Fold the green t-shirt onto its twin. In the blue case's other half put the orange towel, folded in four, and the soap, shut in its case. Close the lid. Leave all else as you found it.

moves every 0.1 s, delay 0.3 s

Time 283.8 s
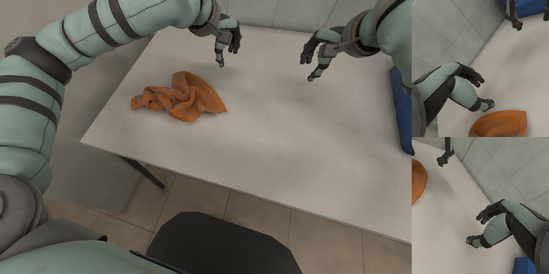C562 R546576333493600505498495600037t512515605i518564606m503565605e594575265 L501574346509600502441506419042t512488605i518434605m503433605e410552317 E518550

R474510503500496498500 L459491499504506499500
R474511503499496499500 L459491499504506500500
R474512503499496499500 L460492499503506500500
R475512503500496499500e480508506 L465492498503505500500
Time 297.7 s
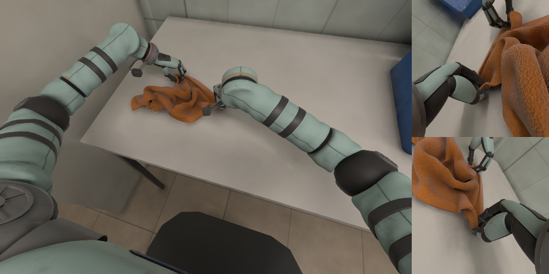C562 R499618341500600500476500597004t512533603i517549605m504550604e563586273 L460618373505600502403505475000t514463602i518451604m503450604e400575304 E518550

R503487498501499500500t503514494 L503487496500499500500i500510497
R505483497t503515494i500488496m500495498 L504483495500498499500
R508478496502499500500 L506478493500497499500t501489496m500503499
R510475496502499501500m500495498 L507474491500496499500m500504499
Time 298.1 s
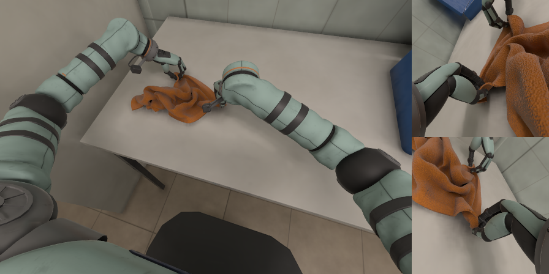C562 R499614341500600500475500597003t512533603i517549605m504550605e564585274 L461614372505600502403505475000t513463602i517451604m504450604e399573305 E518550

R512473495503499501500i499488495m500494498 L508472491501495498500
R512472495503499501500 L508472491501495498500t501488495i499510496
R512474495503499501500 L507473490500495498500i499511496
R511477495502499500500 L506476492500496498500m500505498
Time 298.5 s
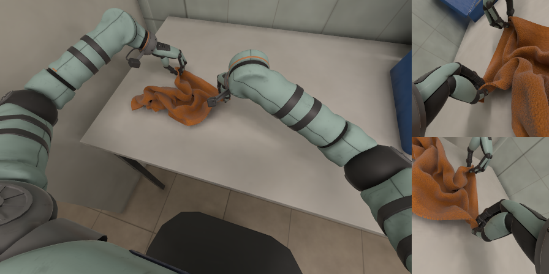C562 R503603340499600504473496596003t512533603i518549605m504549605e568582275 L464603369507600503405508469000t513463602i518452605m504451604e396569304 E518550

R508482496502499500500 L505482494500497498500
R506488498 L503488495500498499500
Ri499487495 L502493497
R501497499
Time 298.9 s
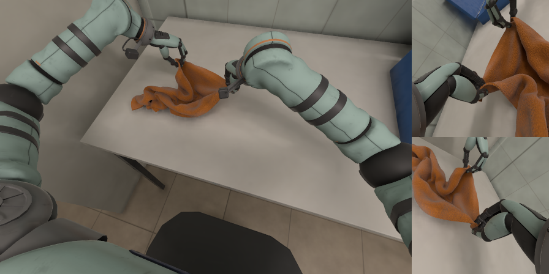C562 R507594339498600508472492596003t512533603i518549605m504549605e573580275 L466594367509600504408510463000t513463602i518452605m504451604e393564304 E518550

hold
Rt502516494
R501498498 L501498498
R503493498501500501500 L503493497501499499500
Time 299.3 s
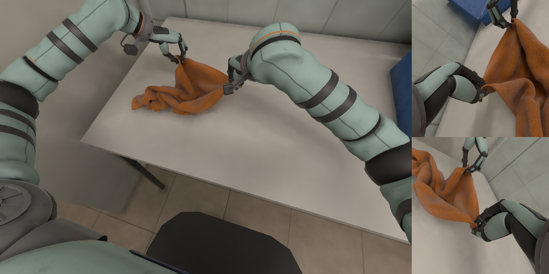C562 R508592338498600508472492596003t512533603i518549605m504549605e573579275 L467592366510599504408510462000t513463602i518452605m504451604e393563304 E518550

R507488498502500501500m500494497 L505487496
R510483497503500501500 L507483495501498498500
R511480496503499501500 L509480494501498497500
R512477496504499501500 L510477493502498496500
R514475497504500501500 L510475493502498496500
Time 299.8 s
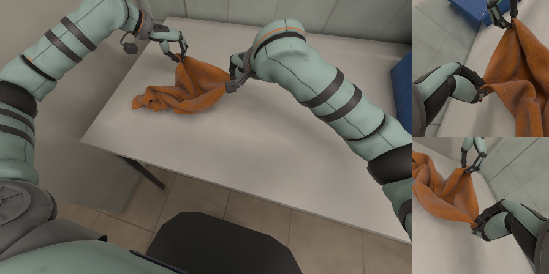C562 R510589338497599510472489595003t512534604i518549606m503549605e576578275 L468589365511599505409512461000t513463602i518452605m504451604e392562304 E518550

R514473497504500501500 L511473493502498496500
R515472497505500502500 L513471493502498496500
R517471496505499502500 L513471492502497496500
R517470496505499501500 L513470492502497495500
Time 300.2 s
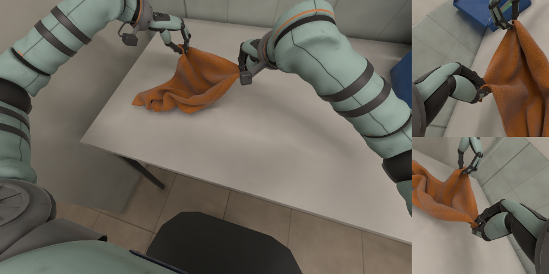C562 R516577337495598517471483594003t512534603i518549606m503549605e581574274 L473577362517598508411519458000t513463602i518452605m504451604e392558304 E518550

R517469496506500501500t502516493 L514469492503498495500
R517469496506500502500 L514468492503498495500
R517469496505500502500 L513468492502498495500
R517469496505500502500 L513469493502497495500
